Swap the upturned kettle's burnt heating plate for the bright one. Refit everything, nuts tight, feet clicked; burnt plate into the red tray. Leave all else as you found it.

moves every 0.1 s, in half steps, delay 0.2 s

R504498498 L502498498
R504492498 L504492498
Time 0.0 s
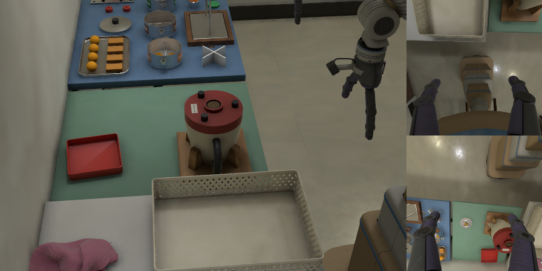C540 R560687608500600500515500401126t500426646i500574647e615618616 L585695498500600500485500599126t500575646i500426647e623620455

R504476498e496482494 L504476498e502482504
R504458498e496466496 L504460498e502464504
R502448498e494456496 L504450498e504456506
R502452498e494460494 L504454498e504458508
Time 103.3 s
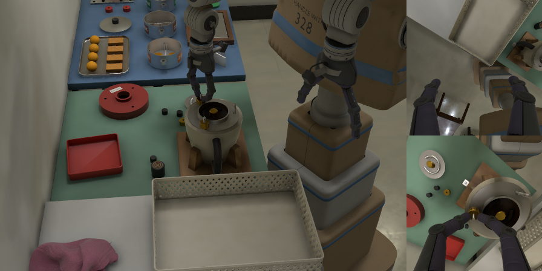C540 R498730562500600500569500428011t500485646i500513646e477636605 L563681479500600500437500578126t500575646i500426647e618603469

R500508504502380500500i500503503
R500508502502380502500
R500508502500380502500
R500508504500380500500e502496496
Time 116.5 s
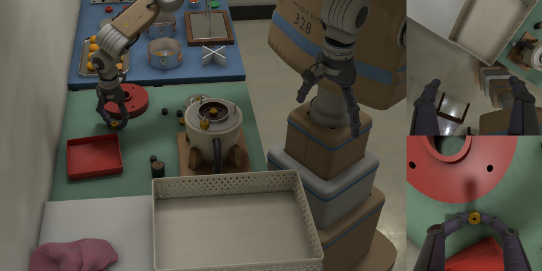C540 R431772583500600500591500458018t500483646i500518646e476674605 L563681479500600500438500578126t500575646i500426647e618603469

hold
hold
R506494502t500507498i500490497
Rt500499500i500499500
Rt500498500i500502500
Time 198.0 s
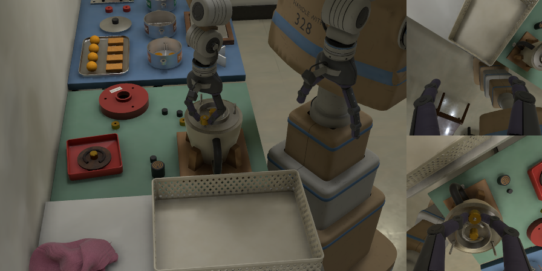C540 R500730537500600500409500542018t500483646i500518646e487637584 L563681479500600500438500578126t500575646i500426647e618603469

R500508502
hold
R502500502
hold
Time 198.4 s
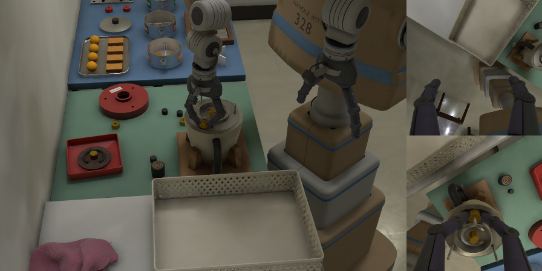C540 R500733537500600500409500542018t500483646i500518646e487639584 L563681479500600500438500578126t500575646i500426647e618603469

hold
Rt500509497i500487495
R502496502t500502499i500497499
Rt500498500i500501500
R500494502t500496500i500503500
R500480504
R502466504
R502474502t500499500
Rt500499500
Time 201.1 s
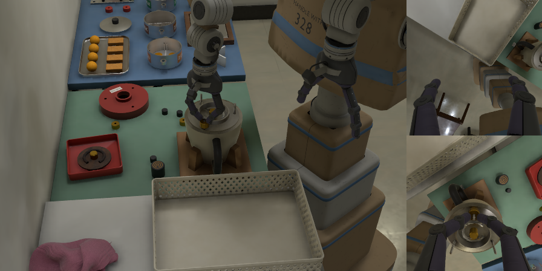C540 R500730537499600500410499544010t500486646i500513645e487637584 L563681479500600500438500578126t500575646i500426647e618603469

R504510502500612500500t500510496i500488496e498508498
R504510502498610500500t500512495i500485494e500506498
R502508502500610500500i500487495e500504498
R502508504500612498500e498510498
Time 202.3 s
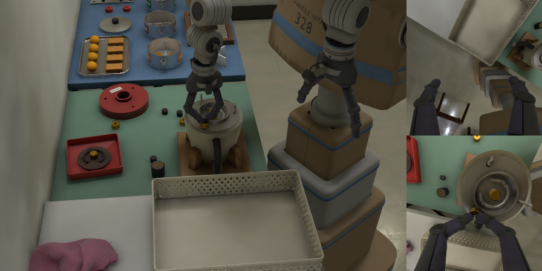C540 R500730537499600500598501520003t500489644i500509643e486639585 L563681479500600500438500578126t500575646i500426647e618603469

R502508500500612498500e498510498
R502508500500610500500e500506496
R502508500500610500500e498508498
R500508502498610498500e500506498
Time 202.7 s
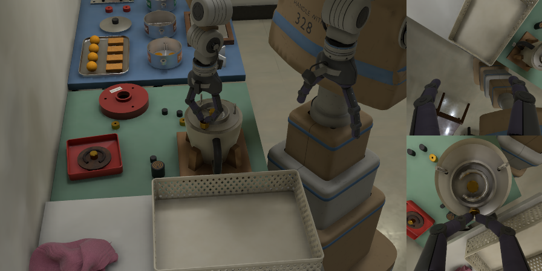C540 R500730537499600500581501441003t500489644i500509643e486640584 L563681479500600500438500578126t500575646i500426647e618603469

R500508502498610498500e498510500
R500508502498612500500e498508500
R500508502498612500500e498508500
R500508502498610500500e496514500
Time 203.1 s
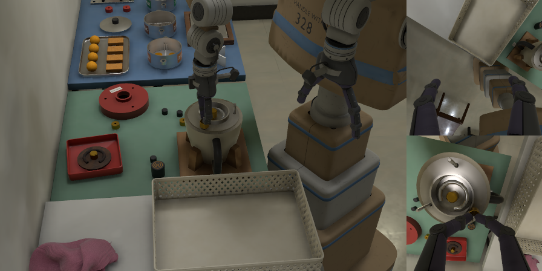C540 R500730537500600500511500401003t500489644i500508643e486639584 L564681479500600500437500578126t500575646i500426647e618603469

R500506502498604500500t500508497i500490497
R500498504500564500500
R500490504500516500500i500492497
R500488504498456500500t500506498i500494498
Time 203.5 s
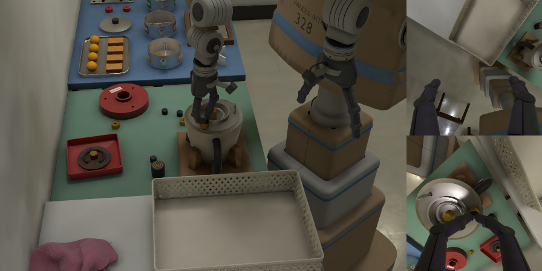C540 R500730537499600500440500420002t500489644i500508643e486641584 L563681478500600500438500578126t500575646i500426647e618603469

R500490504498408500500t500502499i500499499
R500494504500386500500t500496502i500506502
R500496504500382500500
R502496502500382500500t500498501i500503501
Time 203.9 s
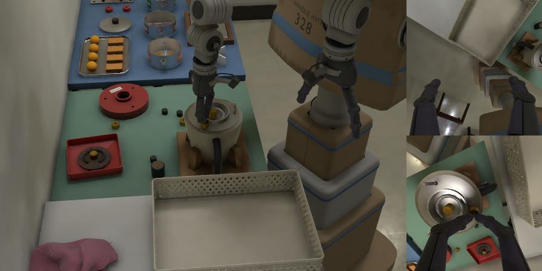C540 R500729537499600500478500403003t500490644i500509645e486640585 L563681479500600500438500578126t500575646i500426647e618603469

R502496502500382500500t500498500i500502501
R502498502500380500500e512478495
R502498502500402500500
R500498502500450500500
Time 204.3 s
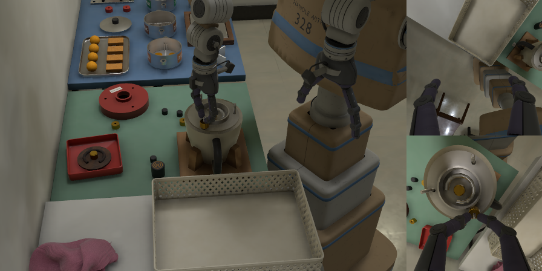C540 R500729537500600500562500421010t500486646i500513646e487636585 L563681479500600500438500578126t500575646i500426647e618603469

hold
hold
R502498502500490500500
R502496502500474500500
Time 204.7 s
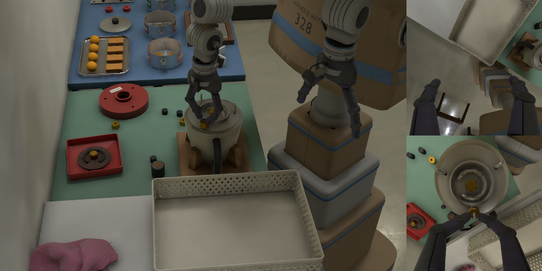C540 R500729537500600500584500446012t500485646i500514646e489633584 L563681479500600500438500578126t500575646i500426647e618603469

R502496502500436500500
R502498502500402500500
R502498502500384500500e514480495
R502496504500384500500
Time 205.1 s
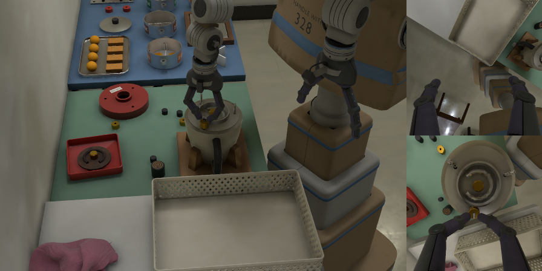C540 R500729537500600500595500468012t500485646i500514646e489632584 L563681479500600500438500578126t500575646i500426647e618603469

R500496502500382500500
R500498502500384500500
R502498502498382500500
R502498502498380500500e500498500
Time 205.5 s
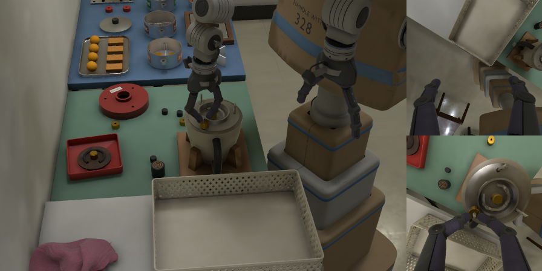C540 R500729537500600500579500561012t500485646i500514646e492628583 L563681479500600500438500578126t500575646i500426647e618603469

R500498502500384500500
R500498502500380500500e498506498
R502496502500382500500
R502498504500382500500e498504500
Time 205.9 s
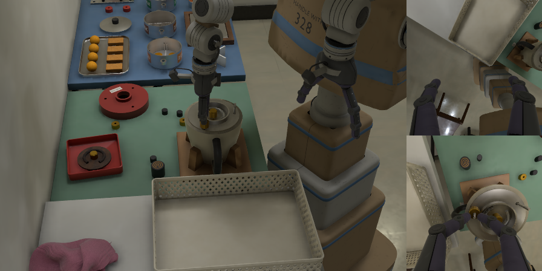C540 R500729537500600500502500600012t500485646i500514646e494626583 L563681479500600500438500578126t500575646i500426647e618603469

R500498504500382500500e496506500
R500498502500384500500e498504500
R502498502498384500500e498504500
R502498502498380500500
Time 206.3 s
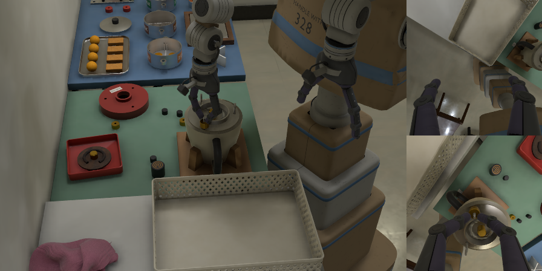C540 R500729537500600500424500565012t500485646i500514646e493627583 L563681479500600500438500578126t500575646i500426647e618603469

R500498502500382500500
R500496502500390500500
R502496502500432500500
R502498504500478500500
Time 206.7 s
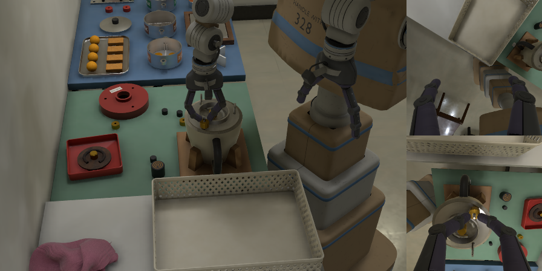C540 R500729537500600500400500492012t500485646i500514646e495625582 L563681479500600500437500578126t500575646i500426647e618603469

hold
hold
R500508502
R500516502500508500500
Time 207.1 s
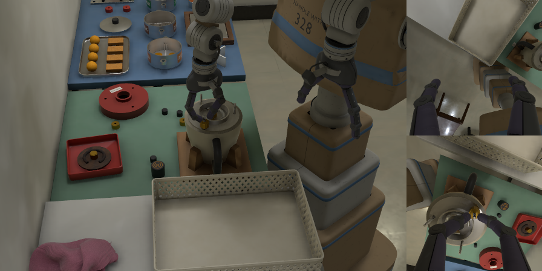C540 R500729537500600500408500462012t500485646i500514646e496624582 L563681478500600500438500578126t500575646i500426647e618603469

R502512502500550500500
R502508502500594500500i500500501
R502508502500614500500t500505498i500493498
R502508502500618500500t500510496i500486495
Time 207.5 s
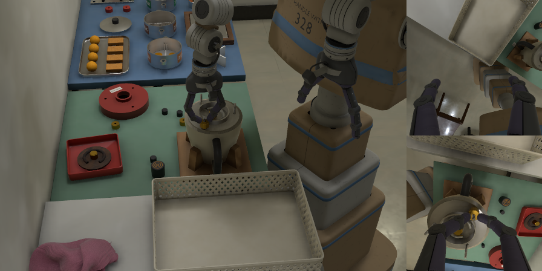C540 R500730537500600500403500477011t500485645i500513645e495625582 L564681479500600500438500578126t500575646i500426647e618603469

R504508502498622500500t500512495i500483493
R504508502498622498500
R504508502500620498500
R504508500500618498500
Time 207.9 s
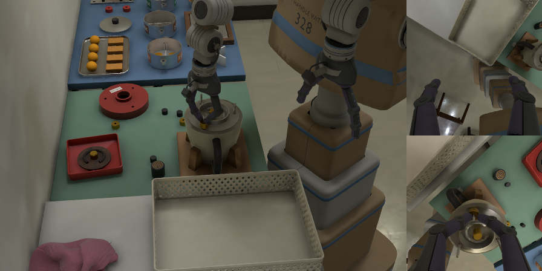C540 R499730537499600500427500568009t500488644i500513645e491630583 L563681479500600500438500578126t500575646i500426647e618603469

R504508500500618500500
R504508500500618500500
R504508500498622500500e490524501
R502508498498620500500
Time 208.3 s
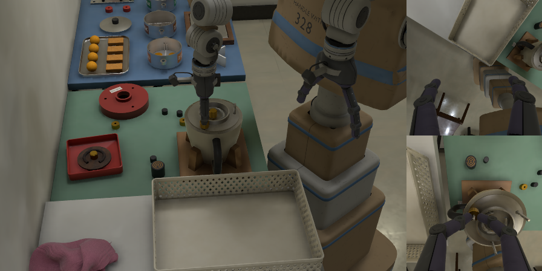C540 R500730537500600501507500600009t500488644i500513645e488636584 L563681479500600500438500578126t500575646i500426647e618603469

R502508498498618500500
R502508498498620500500e496512500
R500508498498618500500e500506498
R500508498500620500500e500508496
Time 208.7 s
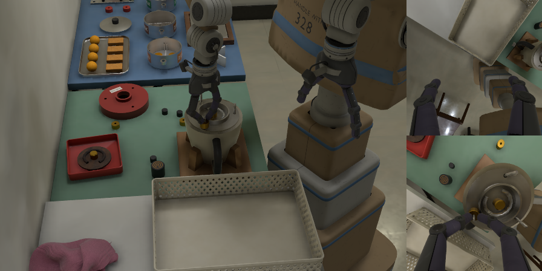C540 R500730537500600500582500558009t500488644i500513645e486640585 L563681479500600500438500578126t500575646i500426647e618603469

R500508498500620500500e498510498
R498508498498618500500e500504498
R498508500498620500500e500506498
R498508500500622500500e500504498
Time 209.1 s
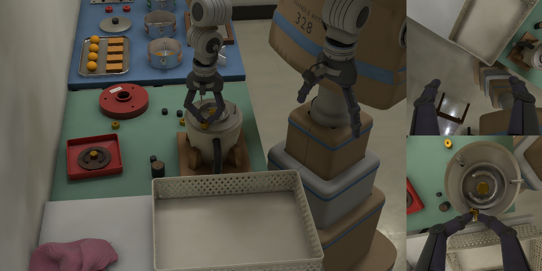C540 R500730537500600500596500473009t500488644i500513645e486640584 L563681479500600500438500578126t500575646i500426647e618603469

R498508500500620500500e500508496
R498508502500620502500e500508496
R498508502500620500500e498506500
R498508504500622500500e500504498
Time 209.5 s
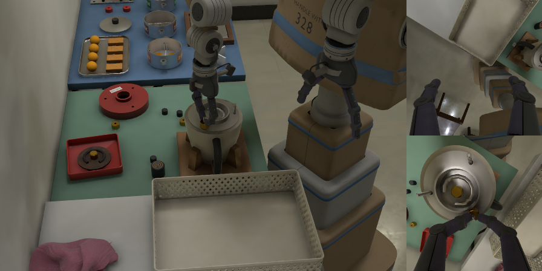C540 R500730537500600500549500413008t500488644i500513645e486640584 L564681478500600500437500578126t500575646i500426647e618603469

R498508504500622500500e498512498
R500506504500614500500e494522500
R500498504500570500500
R502488504500518500500
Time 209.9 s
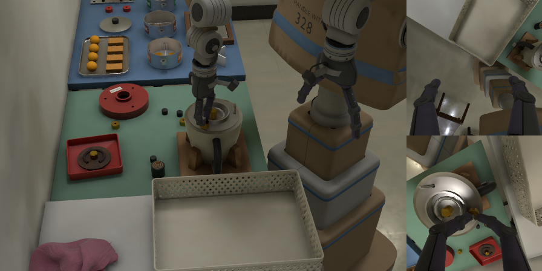C540 R500730537500600500462500407008t500487644i500513645e486640584 L563681478500600500437500578126t500575646i500426647e618603469

R502488506500456502500
R502490504498406502500e506480500
R502494504500384500500t500505499i500493498e510474499
R500494502500382500500t500498501i500503501
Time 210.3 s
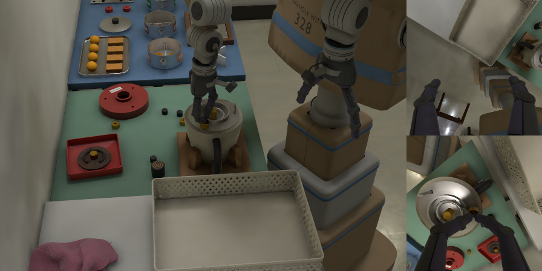C540 R500729537500600500457500410001t500490644i500507644e486640585 L563681478500600500438500578126t500575646i500426647e618603469

R500494502500382500500t500496502i500505502
R502496502500384500500
R502498502500380500500
R500498502500382500500t500498501i500503501
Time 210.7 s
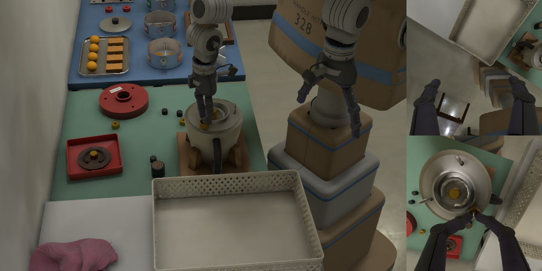C540 R500729537500600500532500405005t500488645i500510645e488635585 L563681479500600500438500578126t500575646i500426647e618603469

R500498502500384500500
R502498502500380500500t500499500
R502498504500382500500e516478493
R502498504500382500500
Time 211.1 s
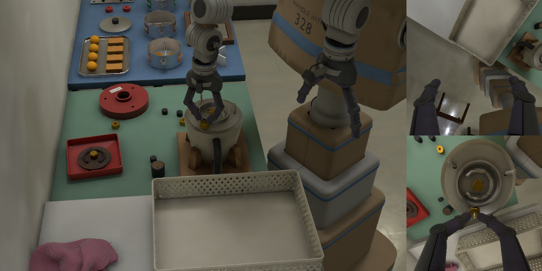C540 R500729537500600500597500477012t500485646i500514646e490632584 L563681479500600500438500578126t500575646i500426647e618603469

R502496502500380500500
R502496502500382500500e506494496
R500498502498382500500
R500498502498382500500e500500498
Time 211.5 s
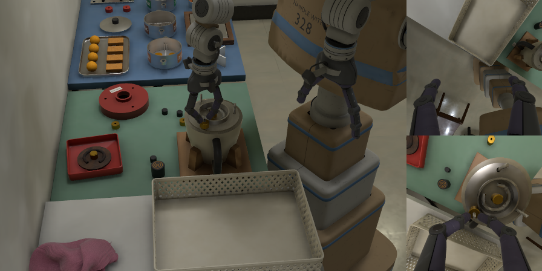C540 R500729537500600500579500562012t500485646i500514647e493627583 L563681479500600500438500578126t500575646i500426647e618603469

R500498502500382500500e496506500
R500498502500384500500
R502498502500380500500e498504500
R502496502498380502500
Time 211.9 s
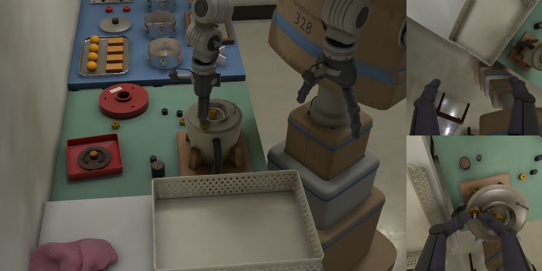C540 R500729537500600500514500599012t500485646i500514647e493627583 L563681479500600500438500578126t500575646i500426647e618603469

R502498504498384500500e498502500
R502498504500382500500
R500498502500380500500e500504498
R500498502500382500500e498506498
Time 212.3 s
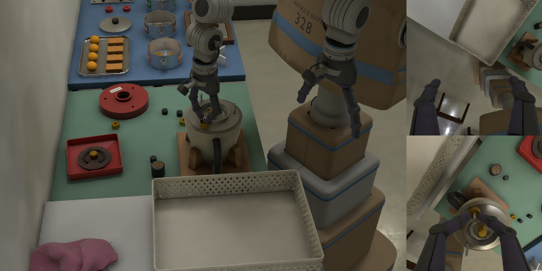C540 R500729537500600500431500573012t500485646i500514647e493627583 L563681479500600500438500578126t500575646i500426647e618603469

R500498502500384500500
R502498502500392500500
R502498502500432500500
R502496502498474500500
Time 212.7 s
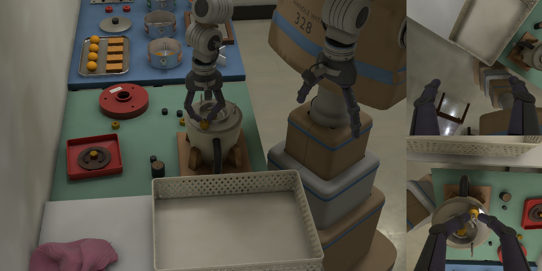C540 R500729537500600500402500482012t500485646i500514647e494626582 L563681479500600500438500578126t500575646i500426647e618602469

hold
hold
R500508504
R500518504500508500500
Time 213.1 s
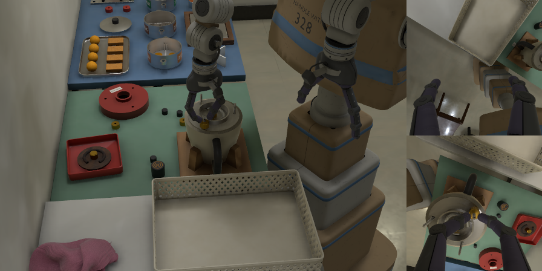C540 R500729537500600500408500461012t500485646i500514647e495624582 L563681478500600500438500578126t500575646i500426647e618603469

R502512502500550500500
R502508502500594500500
R502508502500616498500t500503499i500496499
R502508502500620498500t500508497i500489496
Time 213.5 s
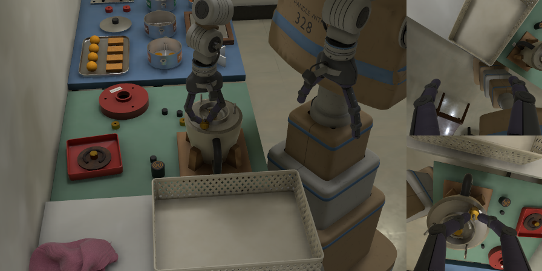C540 R500730537500600500403500476012t500485646i500514646e494626582 L564681479500600500438500578126t500575646i500426647e618603469

R502508502500620500500t500513495i500483493
R504508502500620500500i500483493
R504508502500620500500t500510496
R504508502500618498500e490526499
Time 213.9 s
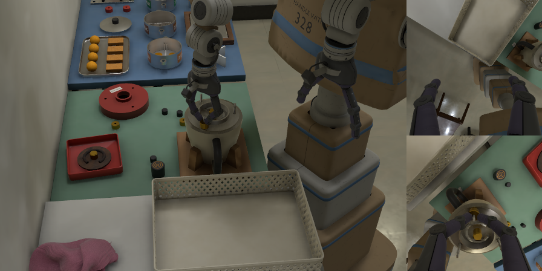C540 R500730537500600500426500568009t500488645i500513645e490631583 L563681479500600500437500578126t500575646i500426647e618603469

R502508502500620498500
R504508500500620500500
R502508500500618500500
R502508500500620500500
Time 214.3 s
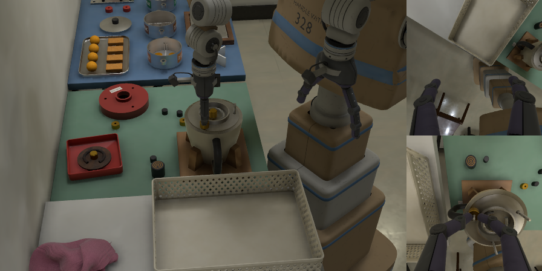C540 R500730537500600500506500600009t500488645i500514645e488636584 L563681479500600500438500578126t500575646i500426647e618603469

R502508500500622500500e496522496
R502508500498620500500e498508500
R502508500498618500500e500506498
R500508500500622500500e502506494
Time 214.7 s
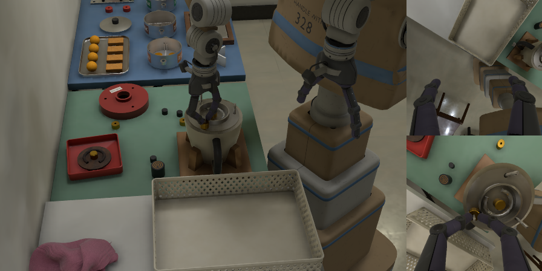C540 R500730537500600500582500558009t500488645i500514645e486640584 L563681479500600500438500578126t500575646i500426647e618603469

R500508500500622500500e500508496
R500508500500622500500e500508496
R500508500500620500500e502506494
R498508500500620500500e500504498
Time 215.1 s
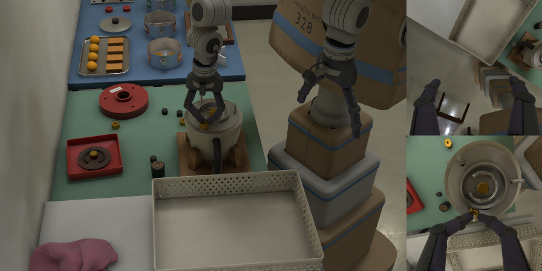C540 R500730537500600500596500473009t500488645i500514645e486640585 L564681479500600500438500578126t500575646i500426647e618603469

R498508502500622500500e498508500
R498508502500620502500e498510498
R498510502500620502500e498510498
R498510502500620500500e498506500
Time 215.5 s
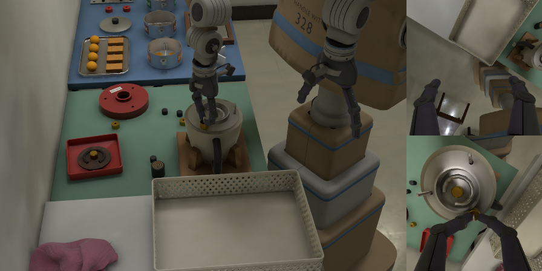C540 R500730537501600500539500408009t500488645i500514645e486640585 L564681478500600500438500578126t500575646i500426647e618603469

R498508504500622500500e496514500
R500508504500610500500e494522500
R500498504500572500500e496510502
R500490504500520500500
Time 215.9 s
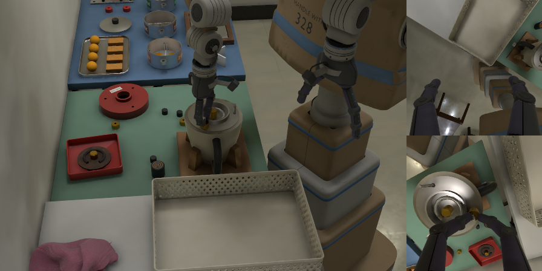C540 R500731537500600500463500407009t500488645i500513645e486640584 L564681478500600500437500578126t500575646i500426647e618603469

R502488506500460502500
R502490506498412502500
R502492504498392500500t500506497i500487494
R502494502500388500500t500500501i500499500e510476497
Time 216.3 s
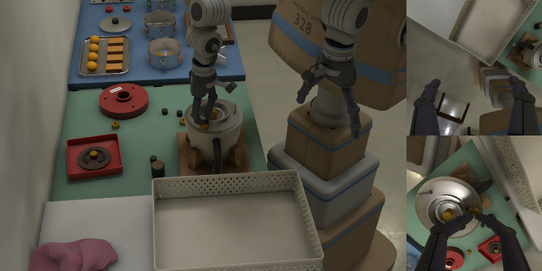C540 R500730537500600500456500410001t500490644i500508644e486641585 L563681478500600500437500578126t500575646i500426647e618603469

R502494502500388500500t500496502i500505503
R502496502500388500500i500504502
R502498502500390500500
R500498502500388500500t500498501i500503501
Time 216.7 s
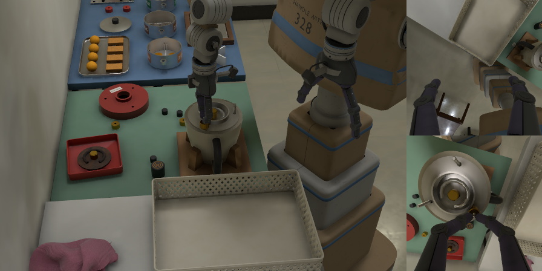C540 R500729537500600500527500404004t500489645i500510645e487636585 L563681479500600500438500578126t500575646i500426647e618603469

R500498502500388500500t500498500
R502498502500388500500
R502498502500390500500
R502498502500390500500e514480495
